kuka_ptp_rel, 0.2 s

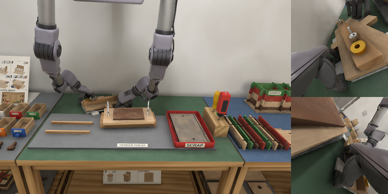R joints -6 -3 45 -120 52 20, 266 -30 846, 33 19 -92, -31 95 8, 20, tips 15 23 108, 23 71 110, 5 44 68, -11 40 60, -27 38 55. L joints -3 9 44 -108 38 68, 331 195 841, 3 2 -100, -58 82 0, 20, tips 15 -23 108, 23 -71 109, 5 -44 71, -11 -40 62, -27 -37 56. Torso joints 770. Base. Camera -837 -88 1467, 90 -6 -44, -5 -100 5

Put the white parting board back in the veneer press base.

R: PTP_REL {A1 -0.47, A2 0.03, A3 1.21, A4 -0.47, A5 0.41, A6 0.78}
R: GRIP(4.7)
R: SET_middle({middle_x 0.0, middle_y 0.0, middle_z -1.0})
R: SET_ring({ring_x 0.0, ring_y 1.0, ring_z -1.0})
R: SET_little({little_x 0.0, little_y 1.0, little_z -1.7})
L: PTP_REL {A1 -0.42, A2 0.09, A3 1.15, A4 -0.76, A5 0.25, A6 1.10}
L: GRIP(5.0)
L: SET_middle({middle_x 0.0, middle_y 0.0, middle_z -1.6})
L: SET_ring({ring_x 0.0, ring_y -0.2, ring_z -1.7})
L: SET_little({little_x -0.1, little_y 0.0, little_z -1.6})
